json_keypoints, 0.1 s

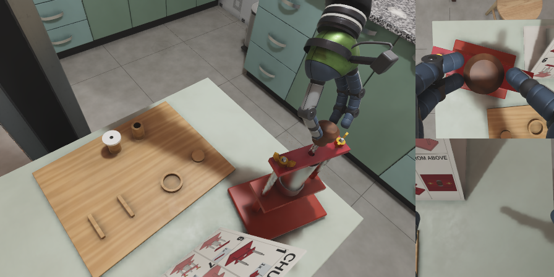R 525 -386 229, 57 -5 -82, -9 -100 1, 126, tips 0 -75 146, 12 74 147, -12 74 147. L 726 234 340, 45 -14 -88, -29 -96 0, 40, tips 0 30 145, 12 -28 146, -12 -28 146. Base. Camera 738 -138 677, -34 49 -80, 76 65 8
{"right": {"points": [457.0, -379.3, 327.0, 531.7, -313.0, 228.2, 519.0, -458.6, 229.1], "thumb": [0.0, -74.9, 145.6], "index": [11.5, 73.7, 146.7], "middle": [-11.5, 73.6, 146.7]}, "left": {"points": [672.0, 250.7, 445.6, 717.3, 205.6, 339.6, 734.9, 263.3, 339.7], "thumb": [0.0, 29.6, 145.2], "index": [11.5, -27.9, 146.4], "middle": [-11.5, -27.7, 146.4]}, "base": [0.0, 0.0, 0.000]}

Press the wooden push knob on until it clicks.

{"right": {"points": [457.1, -379.4, 327.0, 531.8, -313.1, 228.1, 519.1, -458.7, 228.9]}, "left": {"points": [689.4, 256.6, 467.5, 721.5, 216.7, 355.1, 738.5, 272.3, 355.3], "thumb": [0.0, 27.9, 145.1], "index": [11.5, -26.3, 146.5], "middle": [-11.5, -25.8, 146.4]}, "base": [-0.1, 0.0, 0.000]}
